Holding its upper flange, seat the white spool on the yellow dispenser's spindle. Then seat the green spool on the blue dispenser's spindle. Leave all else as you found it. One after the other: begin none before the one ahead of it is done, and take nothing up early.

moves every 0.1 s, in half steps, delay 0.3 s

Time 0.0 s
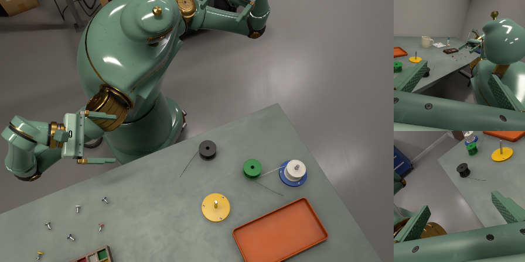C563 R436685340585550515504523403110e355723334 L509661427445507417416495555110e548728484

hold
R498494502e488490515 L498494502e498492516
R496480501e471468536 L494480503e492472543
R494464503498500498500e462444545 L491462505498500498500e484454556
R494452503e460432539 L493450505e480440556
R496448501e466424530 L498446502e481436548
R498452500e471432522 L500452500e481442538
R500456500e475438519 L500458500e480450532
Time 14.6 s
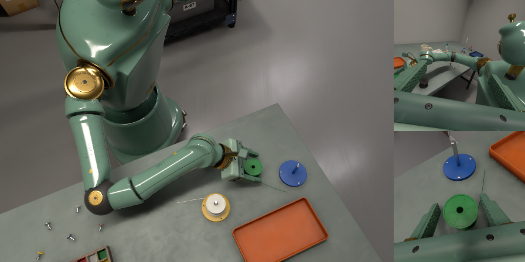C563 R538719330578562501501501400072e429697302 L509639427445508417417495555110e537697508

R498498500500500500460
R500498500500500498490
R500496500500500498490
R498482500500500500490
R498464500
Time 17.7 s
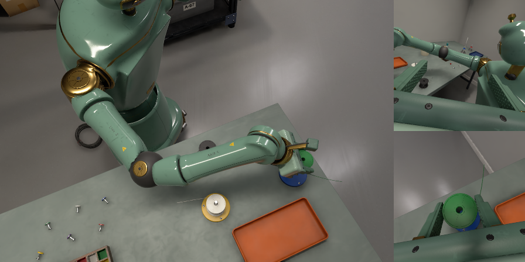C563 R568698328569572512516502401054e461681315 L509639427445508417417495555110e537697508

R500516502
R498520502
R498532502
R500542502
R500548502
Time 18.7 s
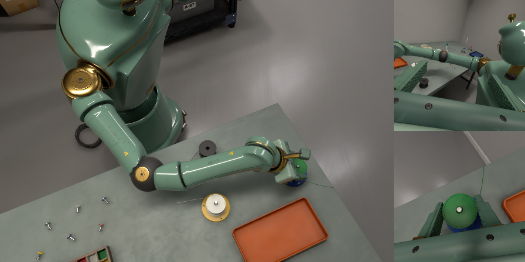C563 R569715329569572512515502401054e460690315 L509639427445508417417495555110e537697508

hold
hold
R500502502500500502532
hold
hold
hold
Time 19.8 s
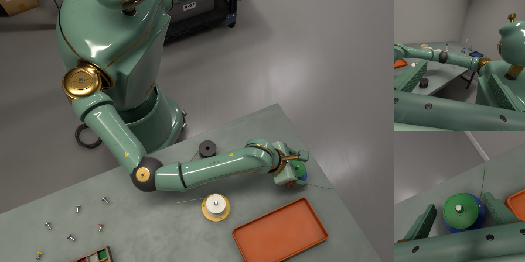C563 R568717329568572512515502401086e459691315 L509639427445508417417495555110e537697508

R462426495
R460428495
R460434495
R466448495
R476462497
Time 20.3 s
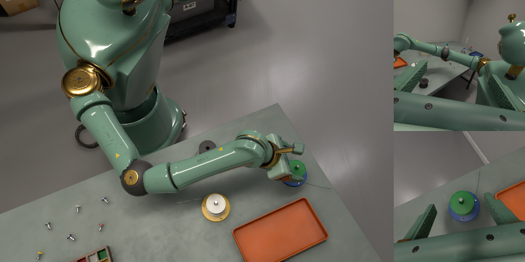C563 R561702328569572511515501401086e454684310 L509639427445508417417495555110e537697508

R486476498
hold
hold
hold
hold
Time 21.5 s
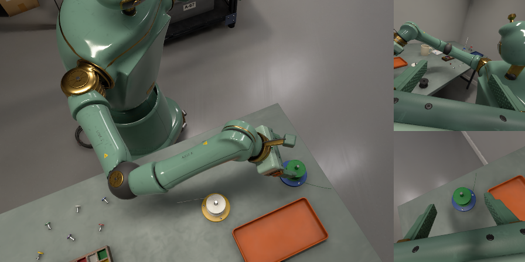C563 R553689327568572512516501401086e449677307 L509639427445508417417495555110e537697508

done
